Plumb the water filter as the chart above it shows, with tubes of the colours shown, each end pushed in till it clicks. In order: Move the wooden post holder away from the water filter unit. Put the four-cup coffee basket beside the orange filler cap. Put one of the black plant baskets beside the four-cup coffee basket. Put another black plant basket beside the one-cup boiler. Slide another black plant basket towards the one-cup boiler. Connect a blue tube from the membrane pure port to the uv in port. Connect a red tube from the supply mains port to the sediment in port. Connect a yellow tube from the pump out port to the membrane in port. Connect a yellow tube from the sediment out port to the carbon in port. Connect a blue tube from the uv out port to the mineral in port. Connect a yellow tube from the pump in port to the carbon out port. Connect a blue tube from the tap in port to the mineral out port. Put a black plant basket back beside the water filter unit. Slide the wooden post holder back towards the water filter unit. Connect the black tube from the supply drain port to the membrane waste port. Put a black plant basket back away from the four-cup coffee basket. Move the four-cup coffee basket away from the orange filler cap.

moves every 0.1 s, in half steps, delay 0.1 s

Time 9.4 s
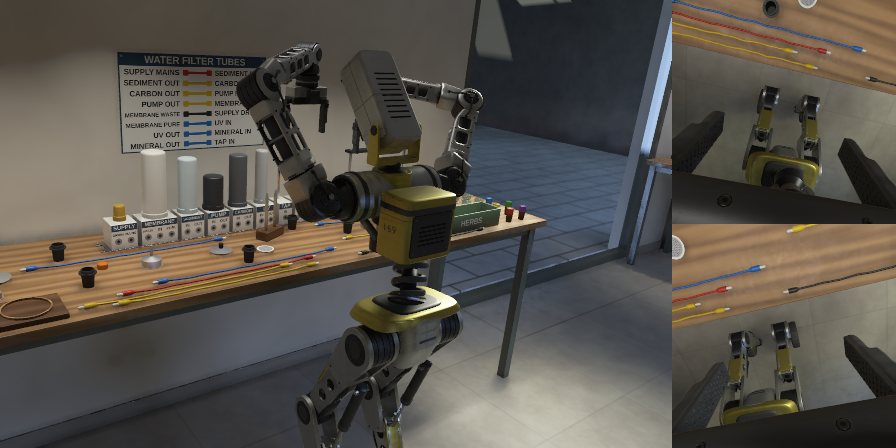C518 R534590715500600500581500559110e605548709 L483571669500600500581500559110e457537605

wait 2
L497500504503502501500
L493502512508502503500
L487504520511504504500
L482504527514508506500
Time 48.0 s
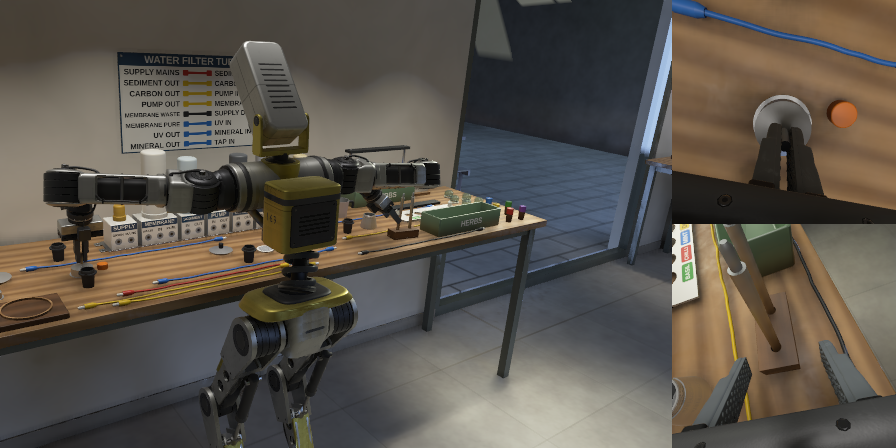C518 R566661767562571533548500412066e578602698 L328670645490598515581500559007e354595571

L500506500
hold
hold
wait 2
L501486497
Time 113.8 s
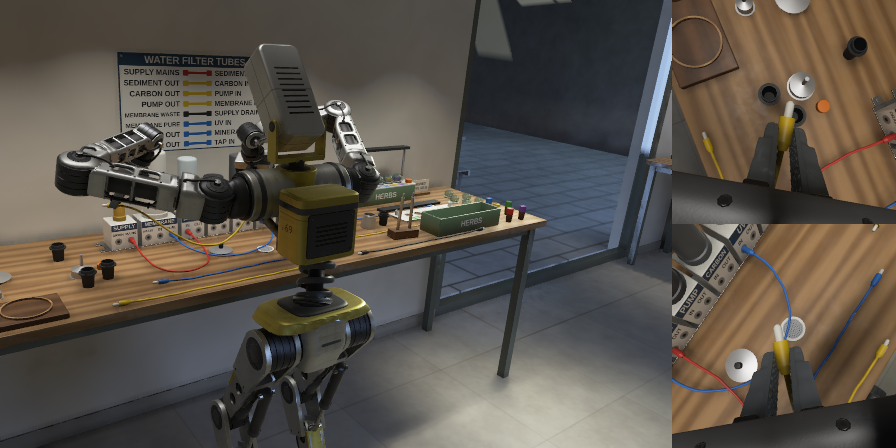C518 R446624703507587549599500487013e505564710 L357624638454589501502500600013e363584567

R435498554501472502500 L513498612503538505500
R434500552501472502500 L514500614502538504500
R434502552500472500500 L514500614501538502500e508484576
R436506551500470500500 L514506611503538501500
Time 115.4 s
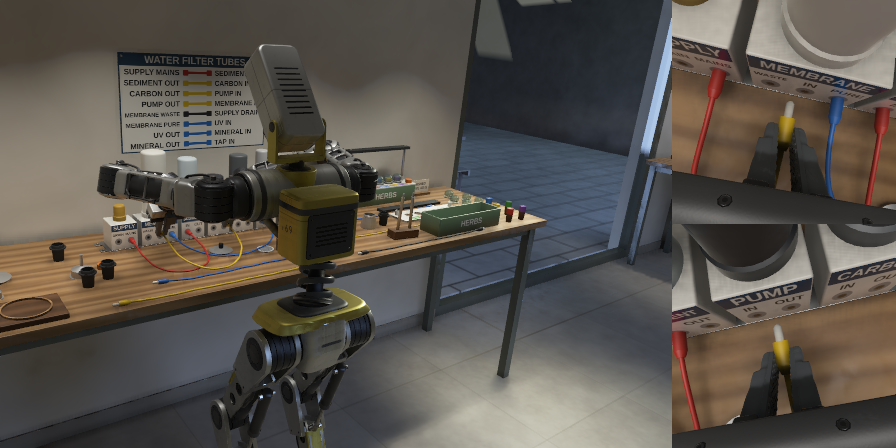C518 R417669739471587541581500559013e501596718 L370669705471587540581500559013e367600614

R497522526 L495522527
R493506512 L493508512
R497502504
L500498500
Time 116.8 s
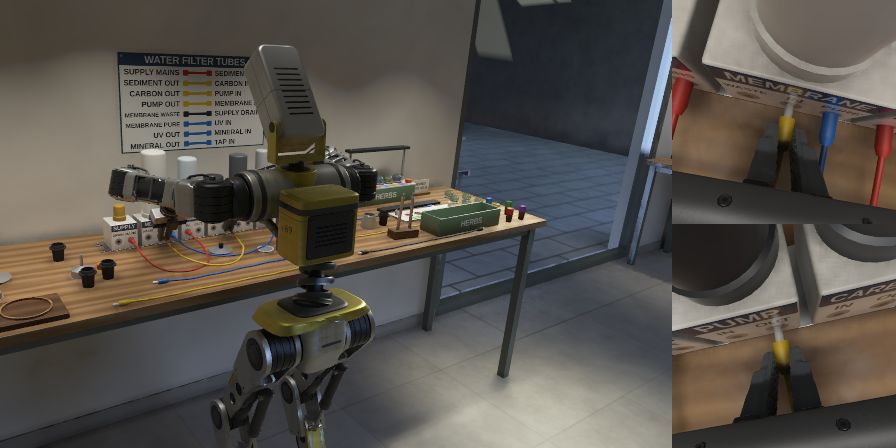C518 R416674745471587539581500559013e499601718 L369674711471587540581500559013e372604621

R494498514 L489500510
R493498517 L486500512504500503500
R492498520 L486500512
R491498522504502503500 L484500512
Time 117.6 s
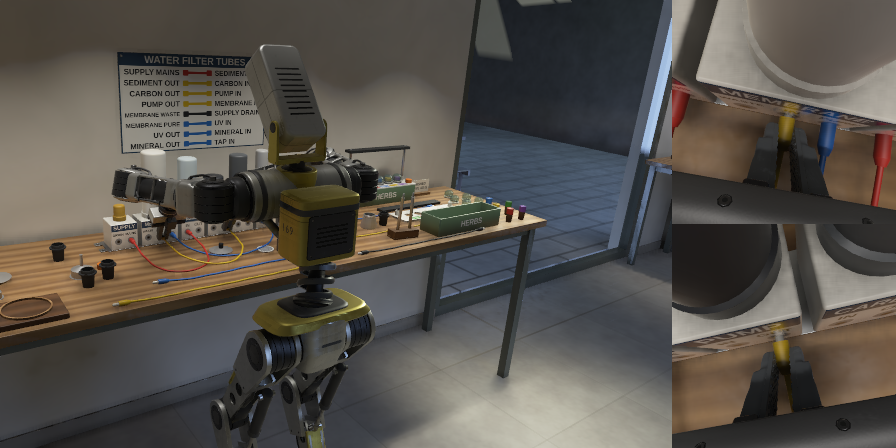C518 R415674747471588538581500559013e498602717 L367674713472587541581499558013e373605623

R487498537 L474500520
R485498541507502505500 L471500523
R484498546 L466500526505496506500
R484498548510504506500 L463500529
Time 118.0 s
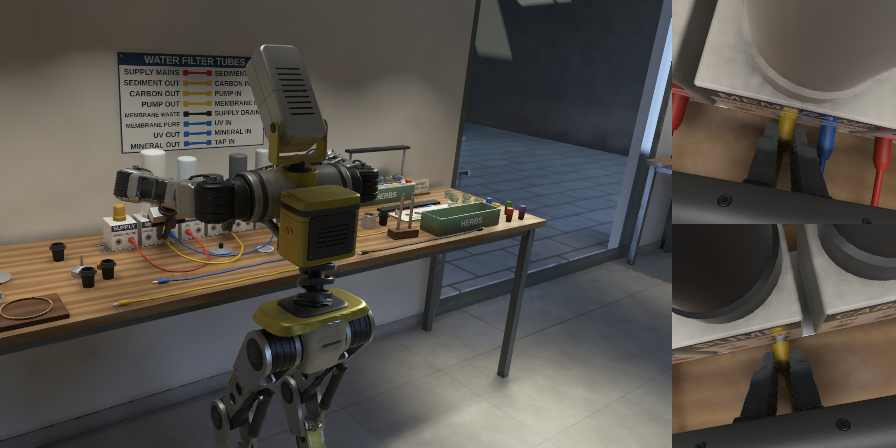C518 R415674748471588538580501559013e497603716 L367674714472587540581499558013e374606624

R498508501499500498500 L495508504499500498500
R500508500
L497508504
hold
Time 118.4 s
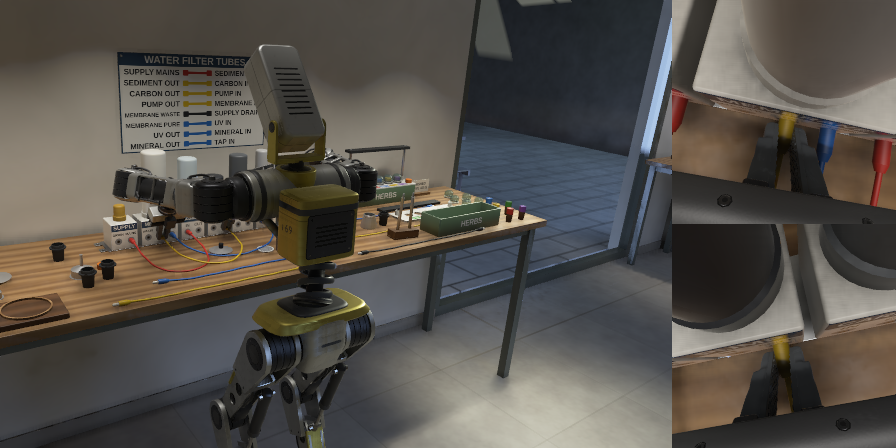C518 R414674748471588538580501560013e497602717 L367674714473588539581499559013e373605624

hold
hold
R499502503500500500500 L499502503
hold
hold
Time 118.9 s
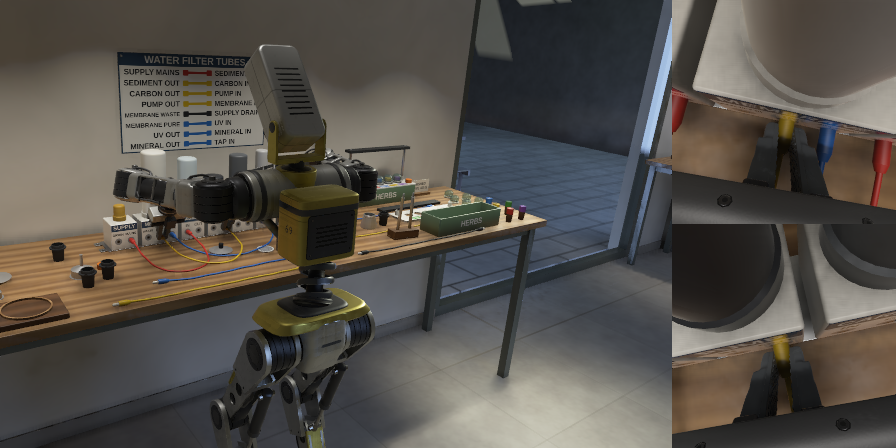C518 R414674748471588538580501560013e497602717 L367674714472588539581499559013e373605624

hold
R500500500 L500500500
hold
hold
hold
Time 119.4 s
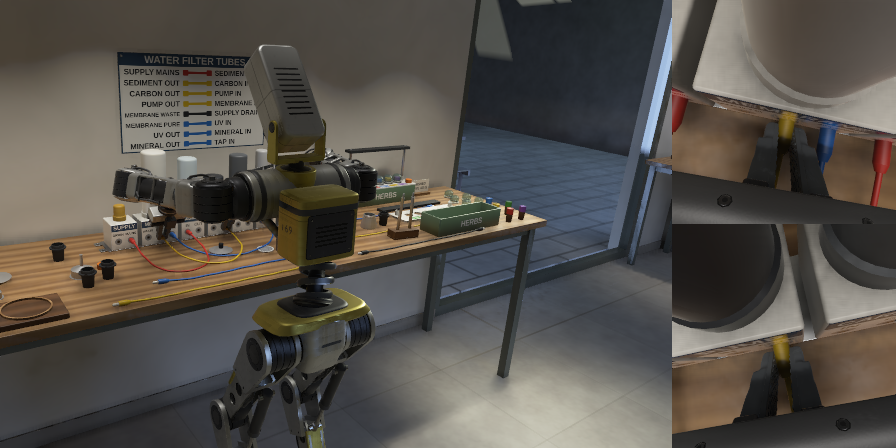C518 R414674748471588538580501560013e497602717 L367674714472588539581499559013e373605624

R500500500500500500511 L500500500500500500511
hold
hold
hold
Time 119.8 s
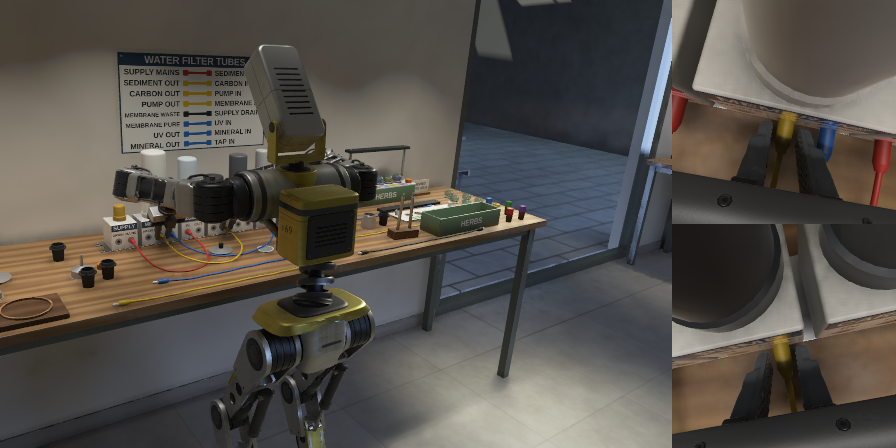C518 R414674748471588538580501559024e497602717 L367674714472588539581499559024e373605624

hold
R503494496 L503494496
R506484490 L505484493
R513468485500504500500 L508468485500496500500
R516456483500512500508 L512452479500490500508
R521454479500522500500 L512452470501480502500
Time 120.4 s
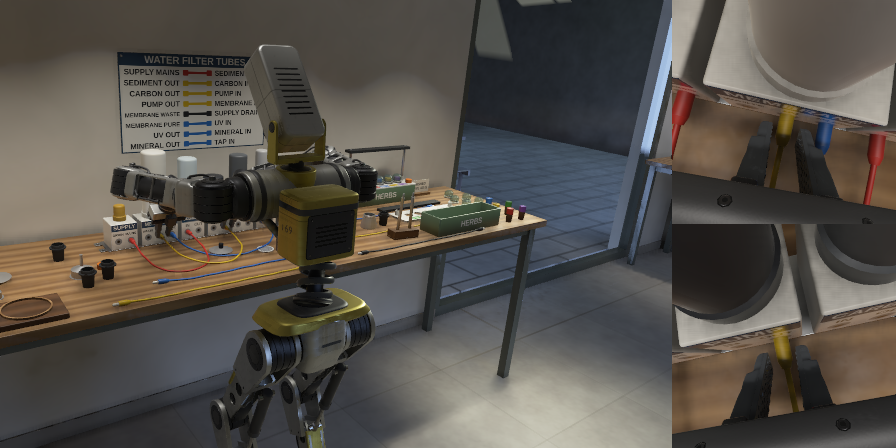C518 R416671747472588538581501559024e499599717 L368671712472588539580499560024e372603622

R526462476500530500500 L509464460501470502500
R536478469500534500500 L506480444500464500500
R545490460499536498500 L504492431500462500500
R550498457499538498500 L503500425500462500500
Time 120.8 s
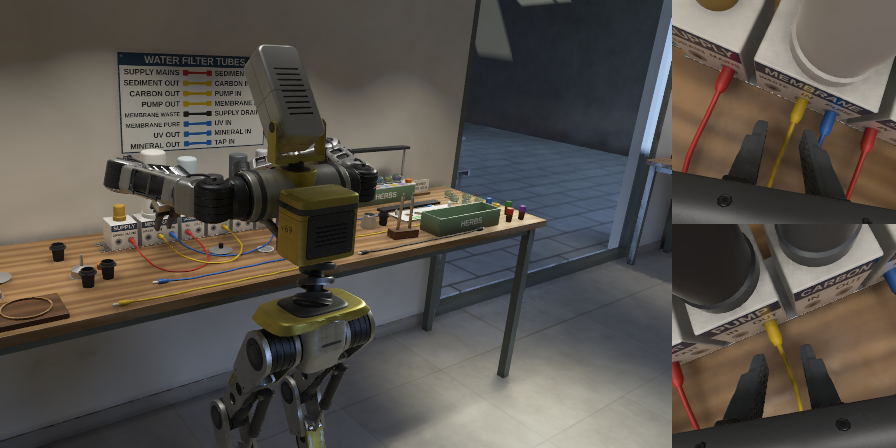C518 R421663741480588544591501541032e502593718 L370662703464587533566499575032e369597618

R550500457502538499500 L505500424500464500500
R551502455502538499500 L505500424498464501500
R551500455500538500500 L507502423497462499500
R551500455500538500500 L507502423500462500500
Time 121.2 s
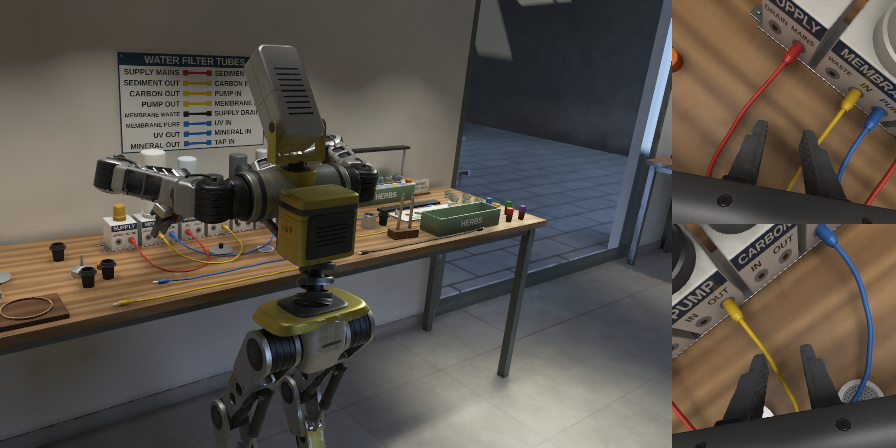C518 R433662731493587548599500513032e504591718 L371662686456587522543499590032e366596611

R551500455499538498500 L506500421500462500500
R551498455499538498500 L506500421500462500500
R551500455500538500500 L507500423500462500500
R553500454500538500500 L507502423497462499500
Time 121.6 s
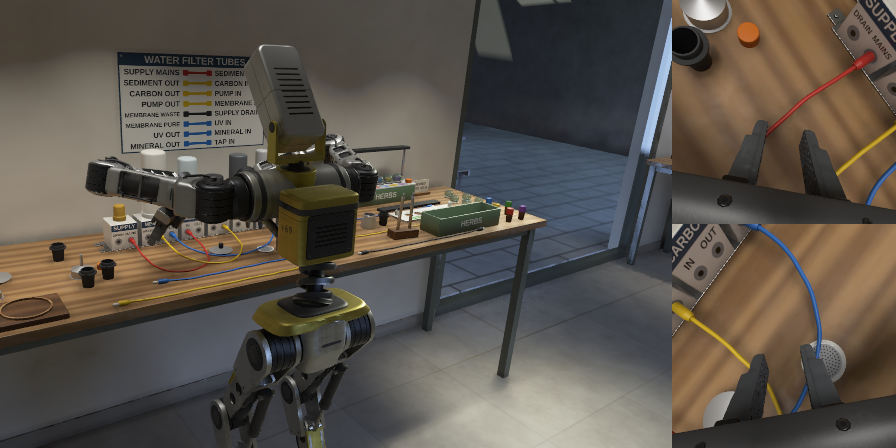C518 R444662721508587548599500484032e504591719 L373662669451587508515499599032e364596604

R552500452499538498500 L507502423497462499500
R550500453499538498500e500498500 L507500423498462501500
R550500451502536499500 L507500423500462500500
R550500453502536499500e497502499 L509500424500462500500e494498465
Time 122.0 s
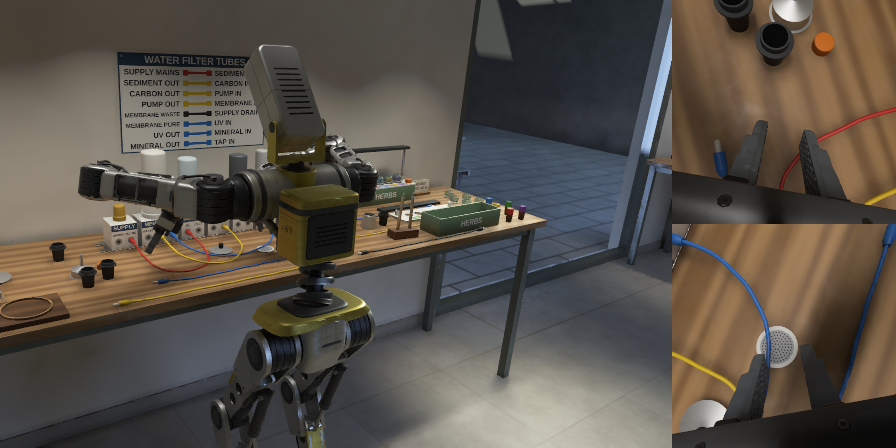C518 R456662711521587544590500457032e505591719 L374662652451587494486500599032e362598597

R550500451500538500500e499486498 L509500424500464500500
R552500452500538500500e498484496 L509500422498464501500
R551498450499538498500e504494500 L509500422498462501500e495498458
R550498451499538498500e504488498 L509500424500462500500e496486460
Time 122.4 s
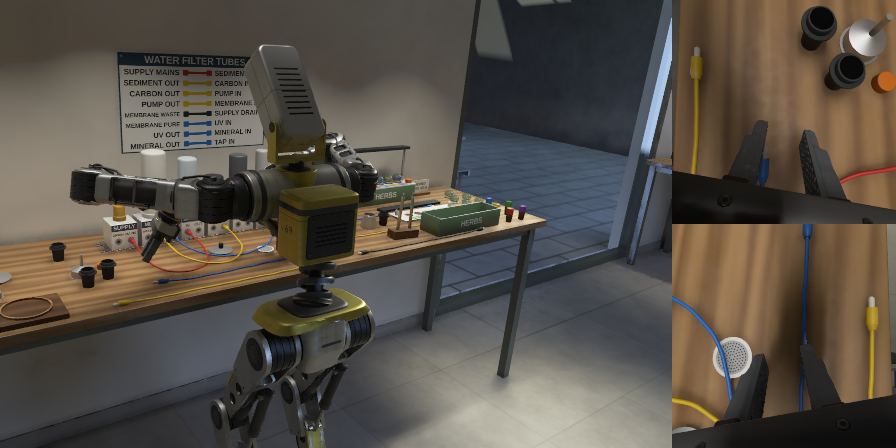C518 R467662700533587537575500434032e505589719 L376662635455587480459499591032e360598588

R550500451500538500500e504482498 L511500423500462500500
R546500453500536500500e504490498 L510500426498464501500
R543498456499534498500 L509500433498468501500
R533500468499526498500 L507500452500476500500
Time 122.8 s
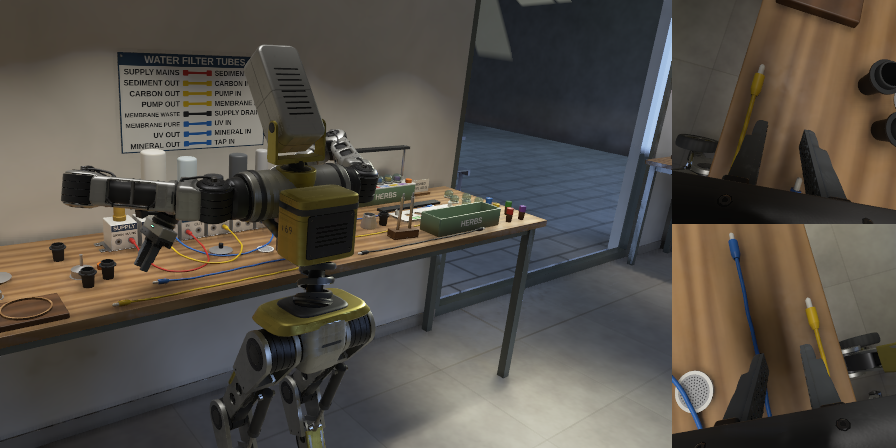C518 R477662691541587528556500417032e506587718 L378662620461587470438499578032e360597578

R521500479500516500500 L505500469499484498500
R510500488500508500500 L501500484
L500500496500498500500
hold
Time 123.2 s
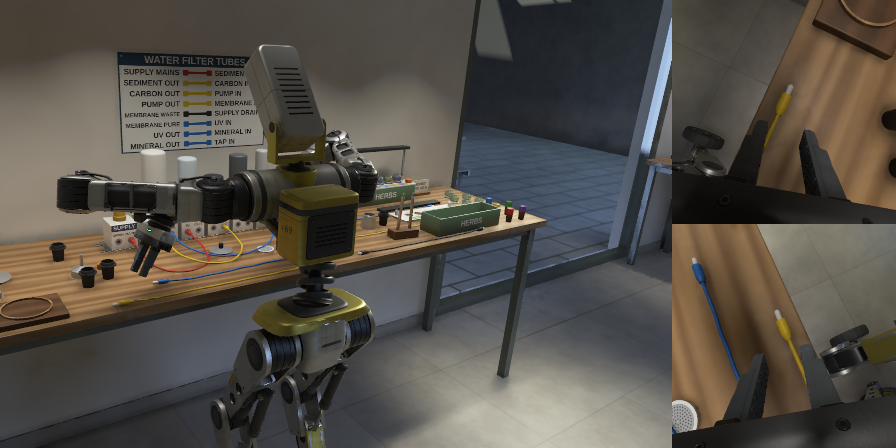C518 R483661684545587520541500409032e508588719 L380662610467587463426500567032e361598571

hold
hold
R506512504 L495512494
R514528506 L489526487
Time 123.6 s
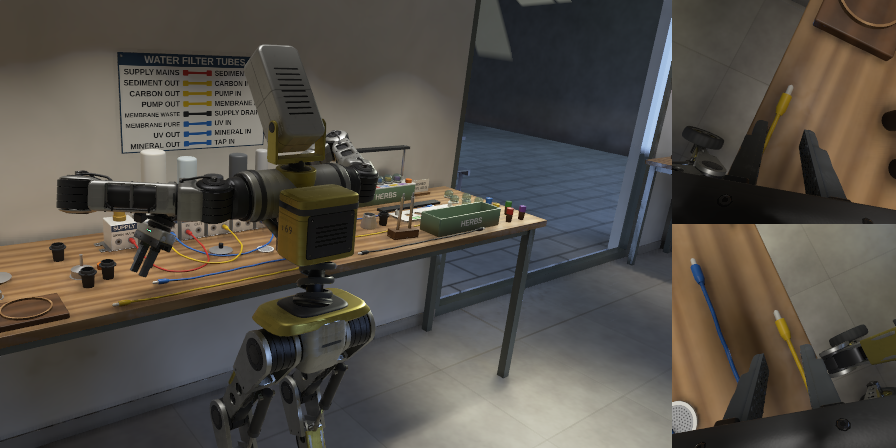C518 R483662684546587520541500409032e508588719 L380662610466587463426499567032e361598571

R526548512 L482546478498500501500
R534562515 L474560470
R531560514 L475558472
R525548510 L481546480
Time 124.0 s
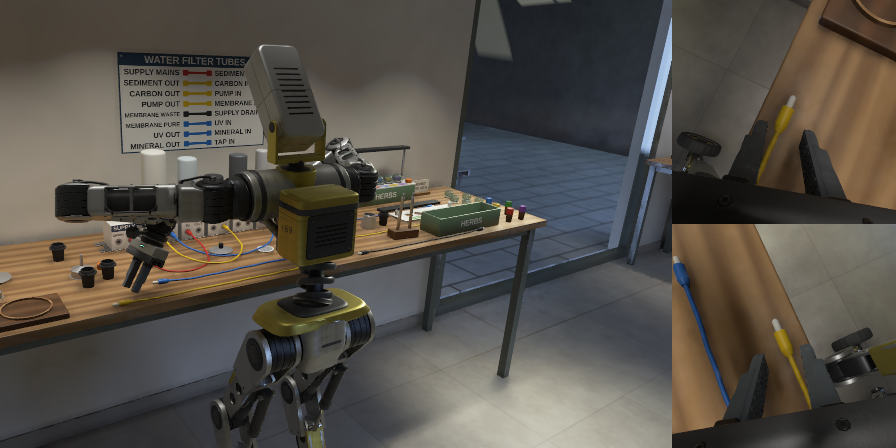C518 R489673687546587520541499409032e511594720 L375673605466586462426500567032e362601566

R517536507 L487536486
R512526505 L490526489
R506514504 L495514494
R503504501
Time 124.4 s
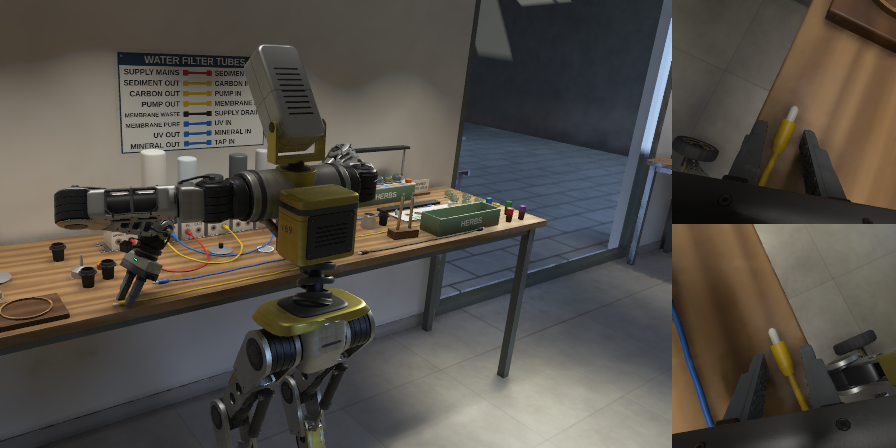C518 R493680688546587520541500409032e514598721 L372680602466586463426500567032e363603563

hold
hold
R501502502500500500468 L500500500500500500468
hold
hold
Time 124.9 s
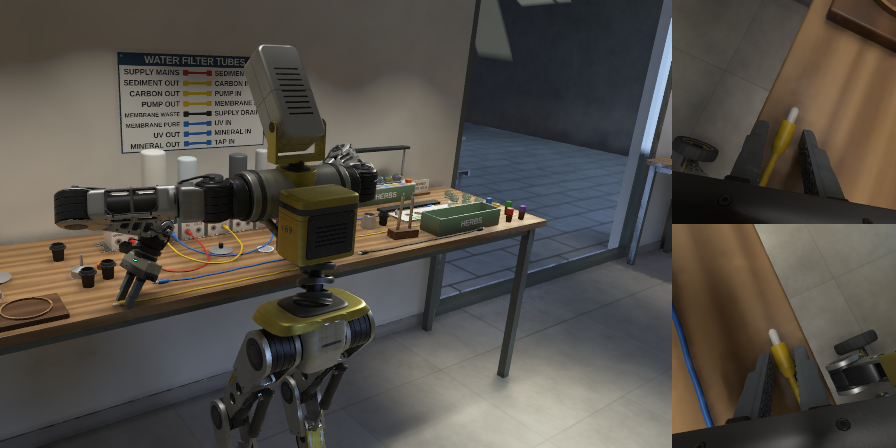C518 R493680689545587520541500409014e514599721 L372680602466586463426500567016e363604563

hold
hold
hold
R499488498 L501488502
R496472500500498500500 L502472508500502500500
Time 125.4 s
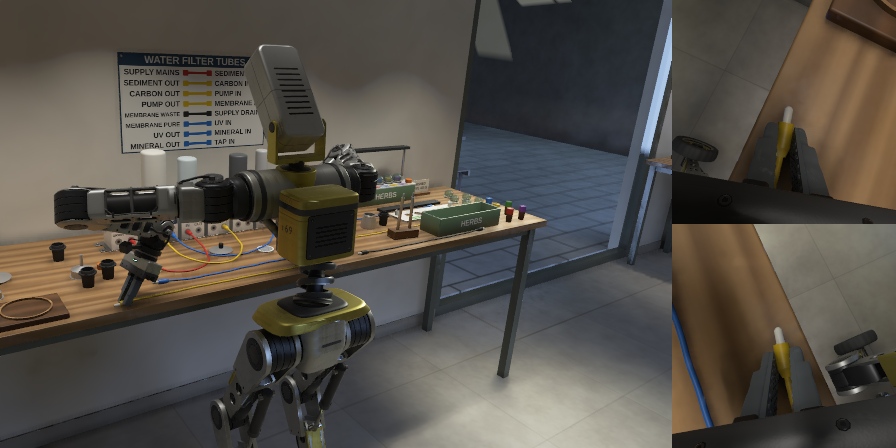C518 R493680689546587520541500409013e514599721 L373680602466586463426500567013e363604563

R491450504502492499500 L502450521500508500500
R485432510500484500500 L502432537499514498500
R478424520499474498500 L501424553499522498500
R477422525499466498500e507440492 L500422564500528500500e492464546
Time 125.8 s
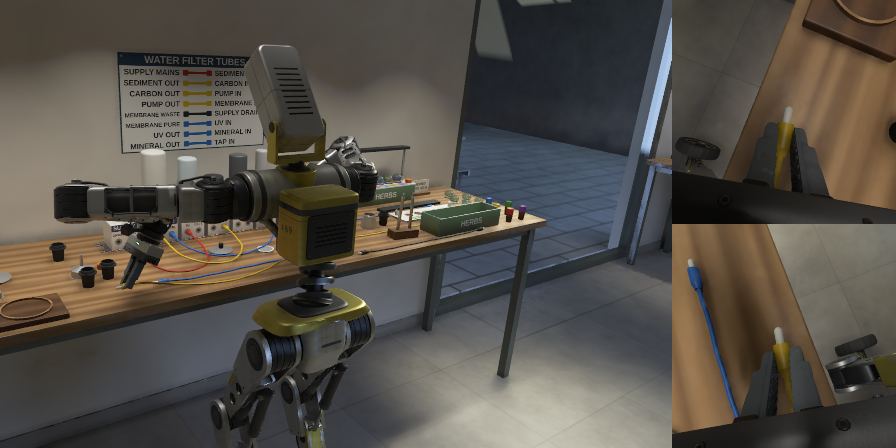C518 R490668690543587524549500413013e515592721 L373668608464587465431500573013e362601564

R474420528500464500500e513440489 L504422567500532500500
R474422528500464500500e517448489 L509422564500532500500
R470430530500462500500e517456489 L517430565500534500500e501448553
R464438536500462500500e514450484 L522438567500534500500e507432559
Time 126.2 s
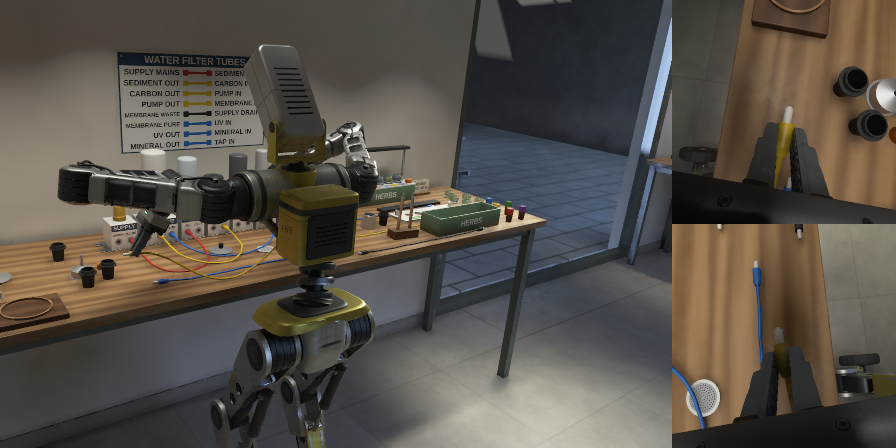C518 R485651696535587535571500430013e518580719 L374651622457587475451500587013e361593574

R460448542500464500500e512450483 L527448574500536500500e516428564
R459458543500464500500e512466488 L530458579500536500500e519438566
R456472546500466500500 L532472587500536500500e520458573
R450482549500468500500 L534482597502536499500
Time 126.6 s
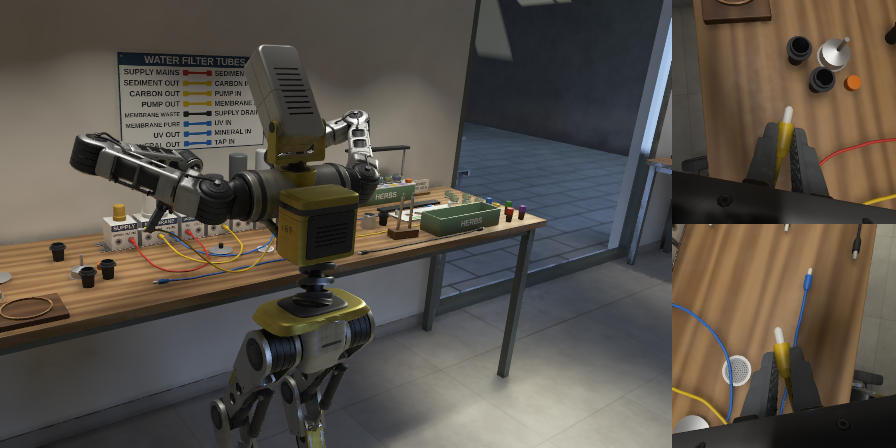C518 R476640705524587544588499452013e521570716 L380640639451586488476500597013e363578588

R449492550500468500500 L535492603502538499500
R449500550501468502500 L533500604500538500500
R451508551501470502500 L532508607500536500500
R451514551500470500500 L531514608502536499500
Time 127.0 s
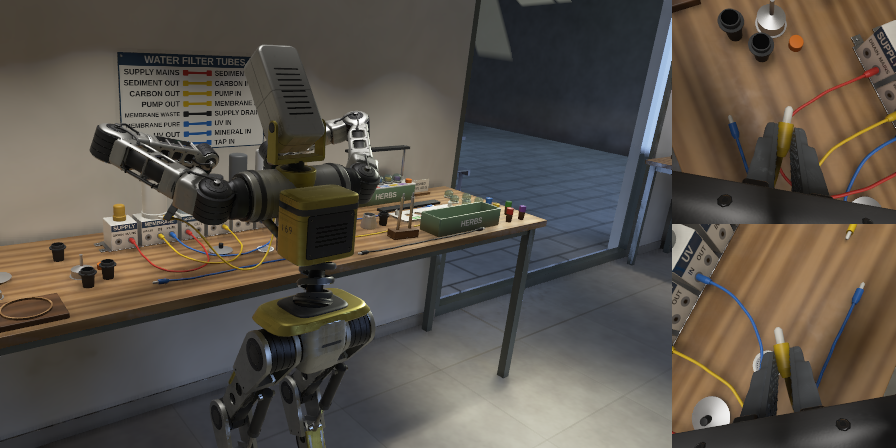C518 R466638715515587548596500472013e521571716 L387638659450586500501501600013e368575606

R450522549500468500500 L531522605502538499500
R451528546500466500500 L531530603502538499500
R453538545500466500500 L529538604502536499500
R452544544501466502500 L527544600502536499500
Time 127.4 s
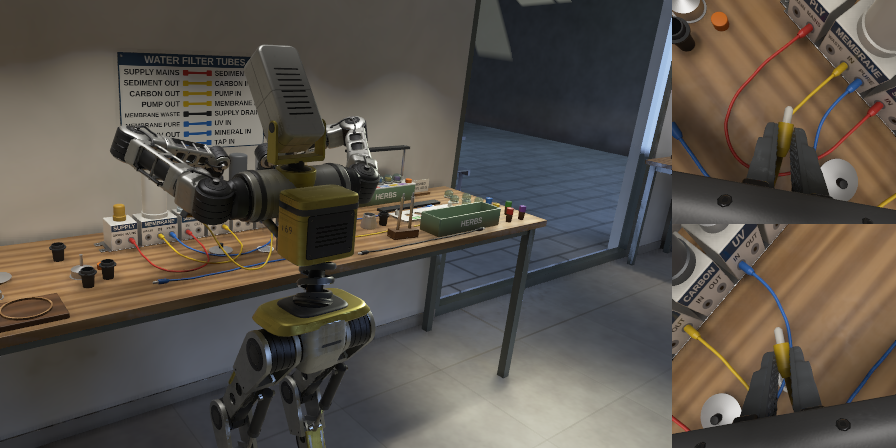C518 R455643726503587550600499495013e520576718 L394643682452587514529501596013e375578621

R454550543501466502500 L527550596502536499500
R455554540500466500500 L528554593502536499500
R457556539500466500500 L525558592503536501500
R456558542501464502500 L519560589503536501500
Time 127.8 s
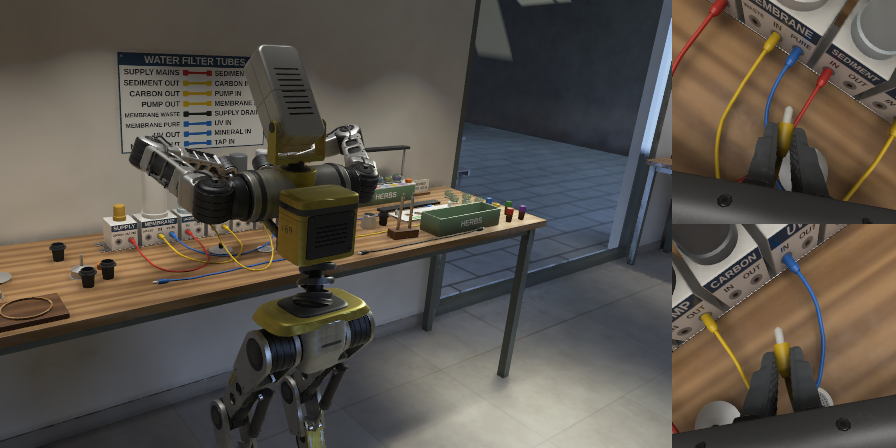C518 R445654735490587549598499521013e517583720 L400653704458587526554500584013e382586633

R457560544498464501500 L507562581500536500500
R459560544498464501500 L493562572500532500500
R462554541501466502500 L479556557502528499500
R468546538501472502500 L473548545502522499500
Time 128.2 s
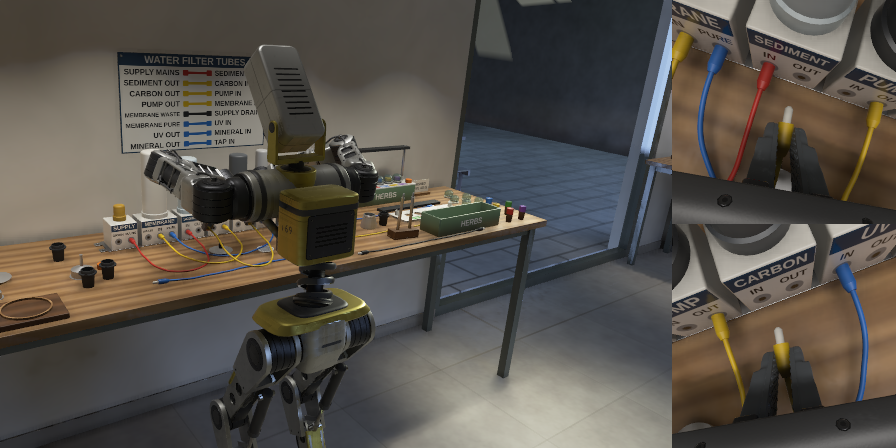C518 R435667745477587544588499547013e514591721 L403666722466587537574500568013e390596641

R473530531500484500500 L474534533500512500500
R480516523500494500500 L480518523500506500500
R490506512500498500500 L488506512
hold
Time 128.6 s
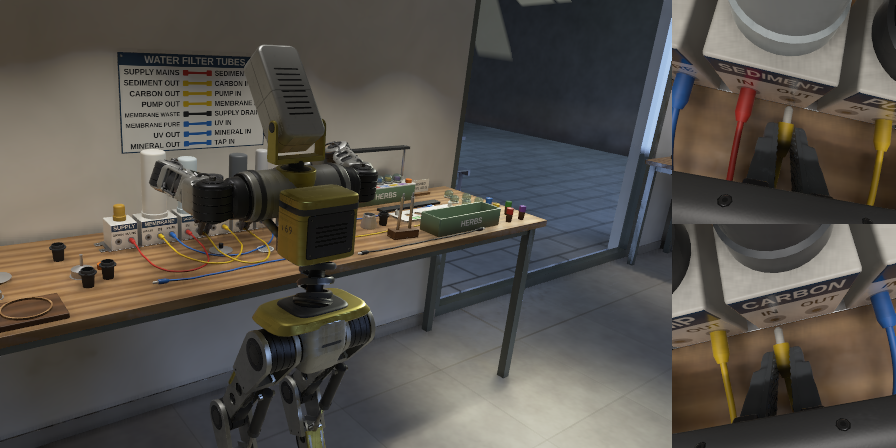C518 R429674752471587541581499559013e510597720 L397674730471587541581500558013e392603643

hold
hold
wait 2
R499498503 L498500501
R498496505 L495500503501498502500
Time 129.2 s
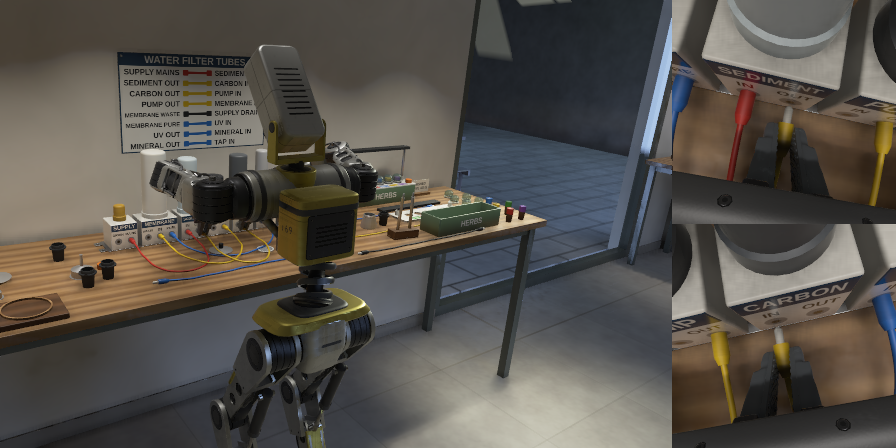C518 R429674752471587541581499559013e510597720 L397674731471587541581500558013e392603643

R495498507498500501500 L494500505
R494500510 L493500508
R494500510 L494500510
R494500510 L493500508
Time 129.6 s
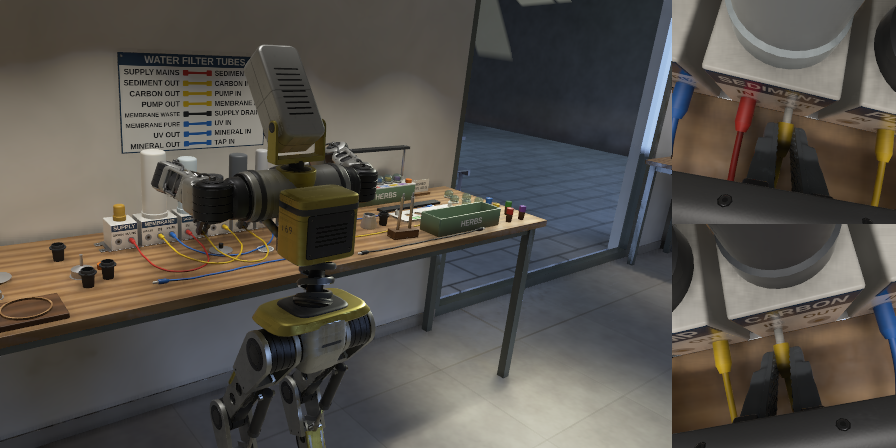C518 R428674754471587540581500559013e509597720 L396674732470586541581500559013e393604643

R495500512503500501500 L488498508
R494500514 L485498510503498501500
R493500517 L481498512504498503500
R492498520504502503500 L478500513
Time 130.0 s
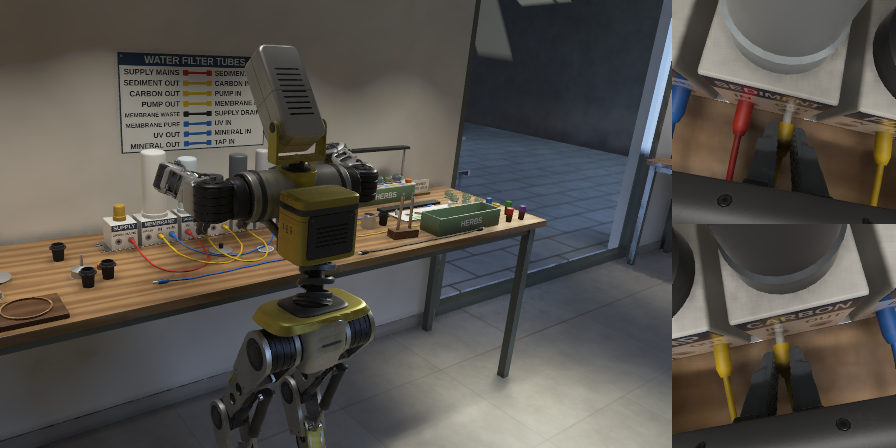C518 R427674755471587540581500559013e508598720 L396674733471587541581499559013e394605644

R489498523 L477500516504498505500
R491498522 L477498511
R490498525 L472498516
R487500529504502505500 L469498518
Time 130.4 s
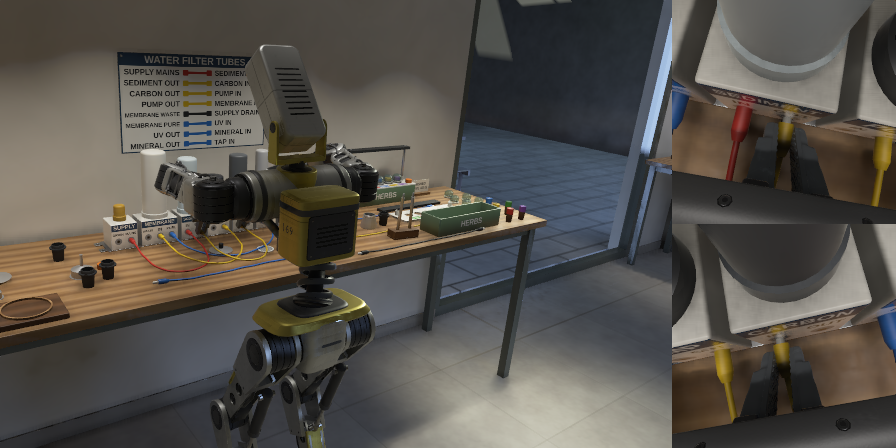C518 R426674756471587539581500559013e507598720 L395674734471587541581499559013e395605644

R486500531 L466500521505496506500
R485498537 L462500523
R484498539 L459500525
R483498542509502505500 L456500528
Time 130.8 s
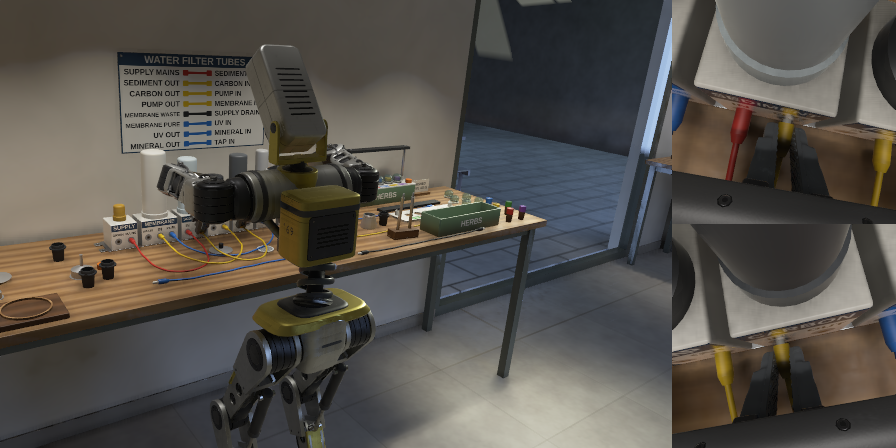C518 R426674756471588538581501559013e506599719 L395674734471587541581499559013e396606645

R482498545 L457500526506496508500
R497508504499500498500 L495508504499500498500
hold
hold
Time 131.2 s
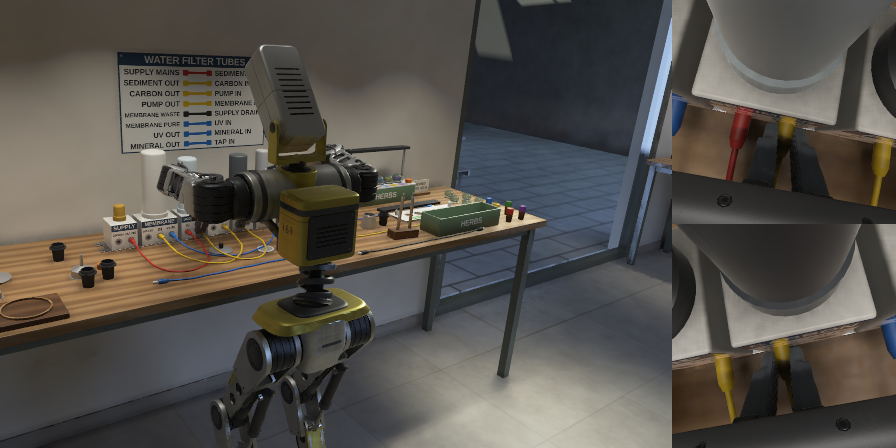C518 R425674757471588538581501559013e506599719 L394674735473588540581499559013e396606645

L495508507501500502500
hold
hold
R499502503500500500500 L499502503500500500500
hold
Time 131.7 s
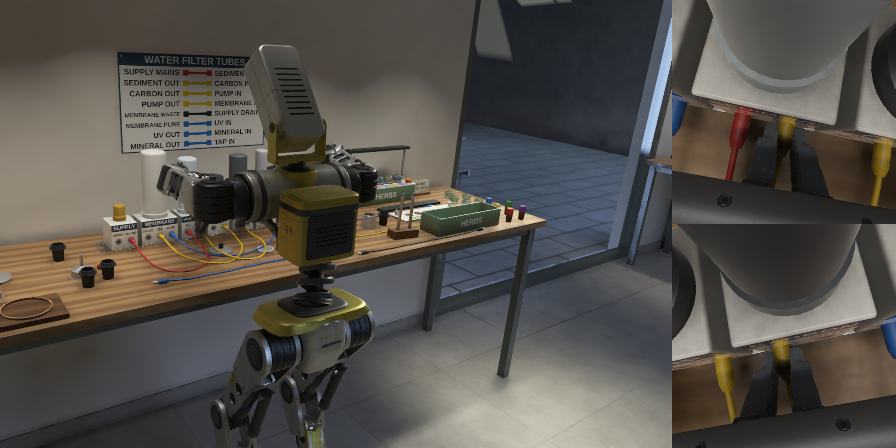C518 R425674757471588539581500559013e506599720 L394674735472587540581499559013e396606645

hold
hold
R500500500 L500500500
hold
hold
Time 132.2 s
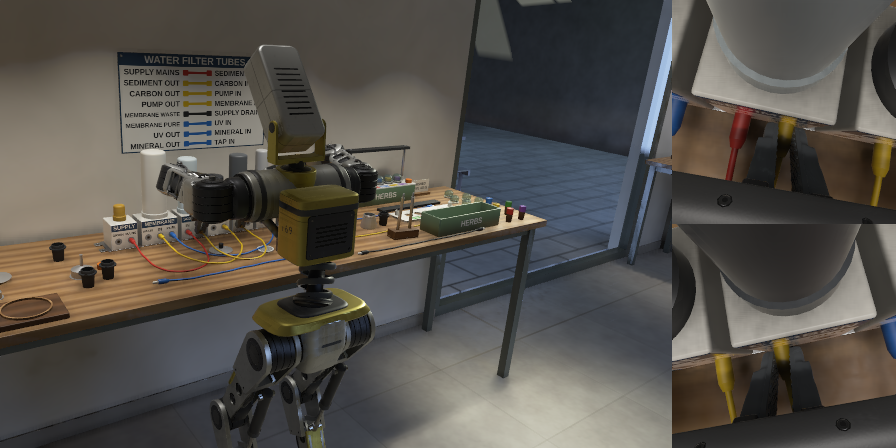C518 R425674757471588539581501559013e506599720 L394674735472588540581499559013e396606645

hold
hold
R500502500500500500511 L500502500500500500511
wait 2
R500500500
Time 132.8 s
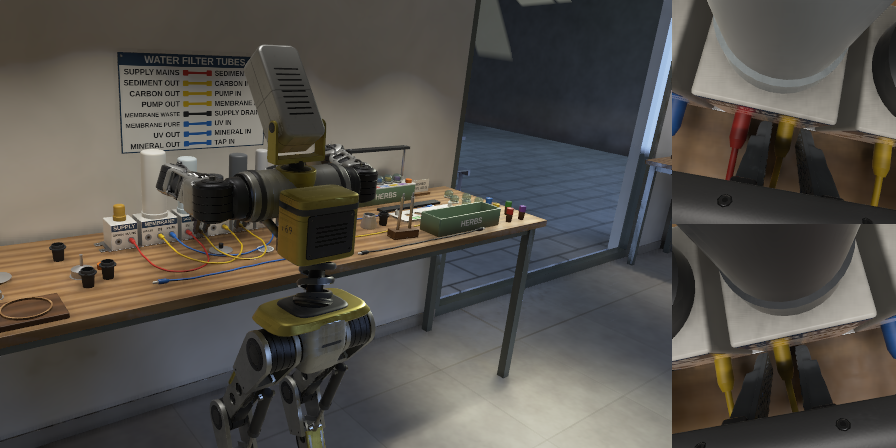C518 R425674757471588538581501559024e506599720 L394674735472588540581499559024e396606645

R502498499 L502496499
R503496496 L503488496
R505486493 L505478491500498500500
R509472487 L507468488500494500500
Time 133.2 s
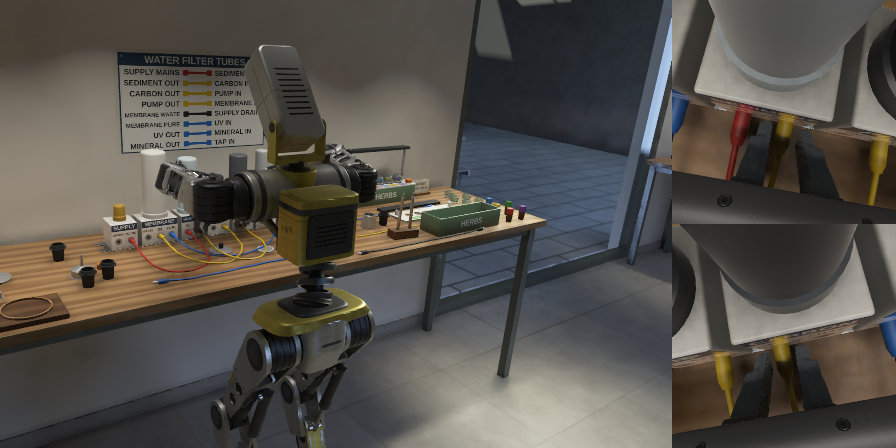C518 R426674757471588538581500559024e506599720 L395673734472587540581499559024e395605645

R513460485498504501500 L508466485500488500500
R514458484500512500500 L507472488500478500500
R519460488500518500503 L502478490499470498500
R528466489500520500500 L504480489497466499500
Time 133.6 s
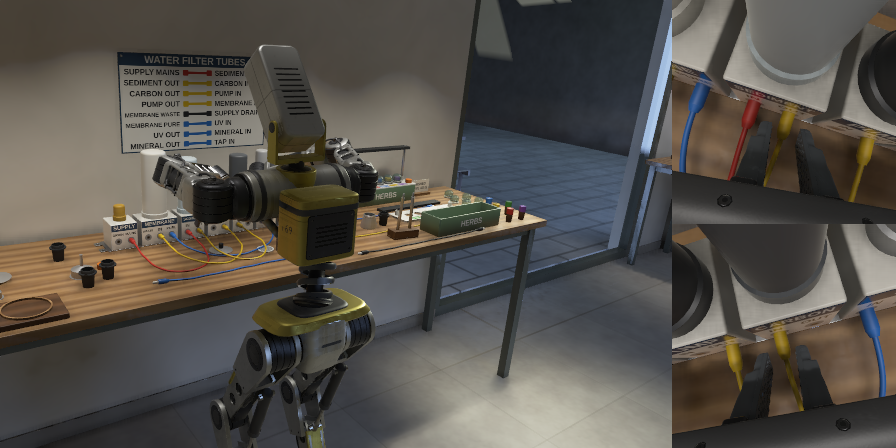C518 R428666754473588540583501556024e510594720 L396667732468587537575499566024e394600644

R539472490500524500500 L505480488497464499503
R551478491500526500500 L509486487499464498500
R556482491500526500500 L512492483499464498500
R558484491499526498500 L517496480497464499500
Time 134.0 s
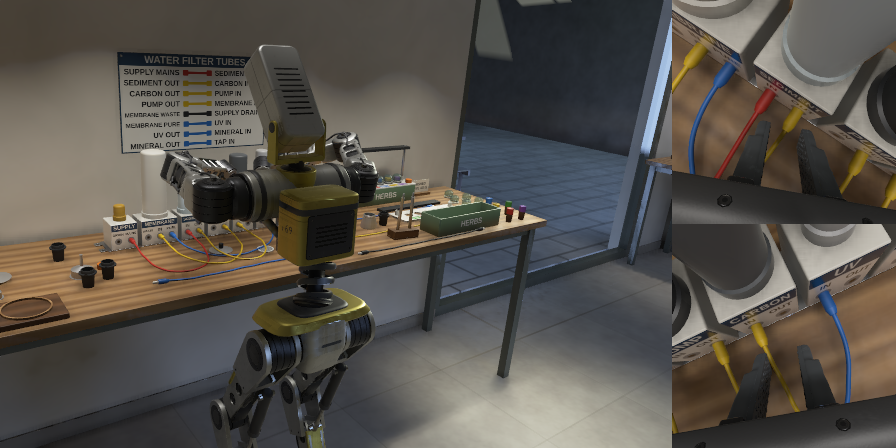C518 R437660752480588544592501540027e516589721 L397663729461588526554499584027e399598647

R560484491499526498500 L517498480497464499500
R559484489502526499500 L519500480499466498500
R557482490502526499500 L519500480499466498500
R557482490500526500500 L519500480499464498500
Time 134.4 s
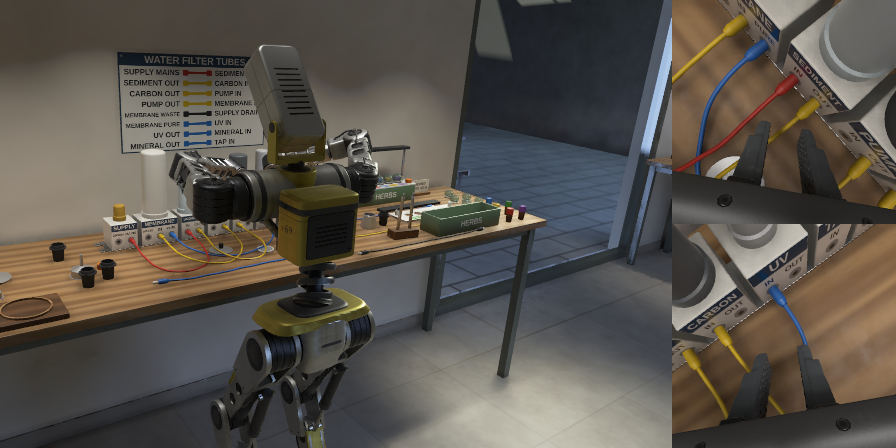C518 R451656749490587548598500519027e524586721 L402662724456589513527500596027e404598649

R560484491500526500500 L520500481499464498500
R560484491499526498500 L520498481499464498500
R559482489499526498500e532486493 L522498480501464497500
R558484487500526500500e531486491 L522498480501464497500
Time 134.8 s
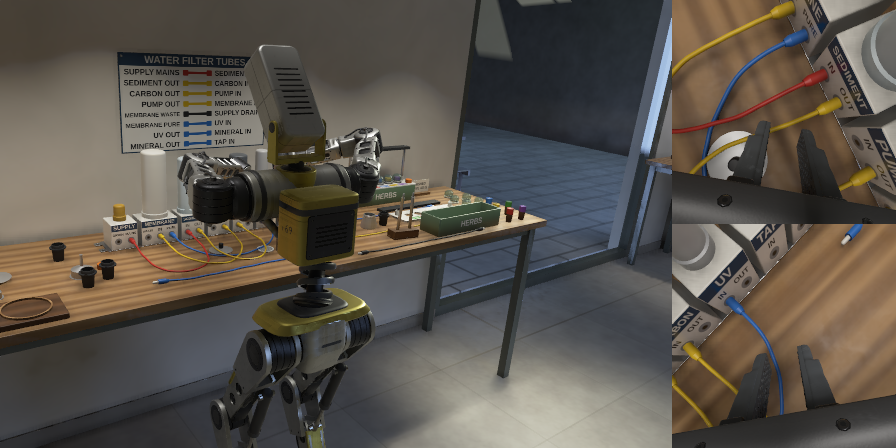C518 R464652747500587549600500499027e533584720 L406662720456590500499500600027e409599652

R557484490502526499500 L519498480499464498500
R559484489501526497500 L522498480499464498500
R559482489499526498500 L522500480501464497500
R556482488500526500500 L522500480501466497500
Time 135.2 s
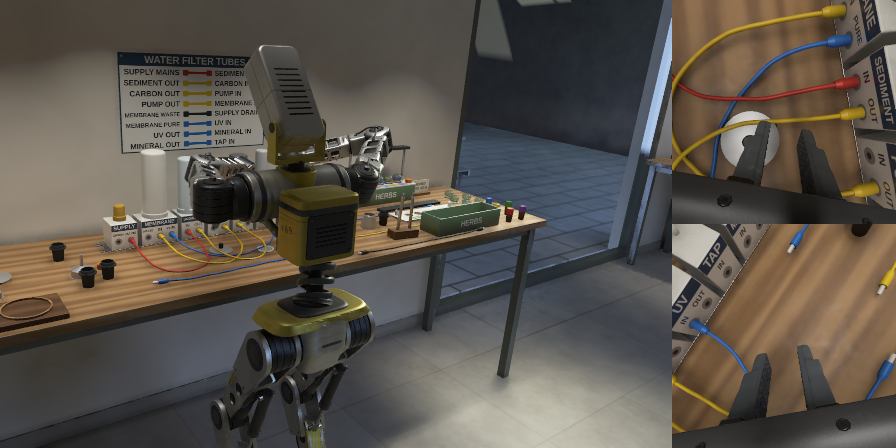C518 R477648744510587548598500479027e540582718 L411661715459591488471500596027e414600653

R551484491500524500500 L520500481501466497500
R543488492500520500500 L519498484502468499500
R532492493499514498500 L516498488500474500500
R522494496499510498500 L513500489500482500500
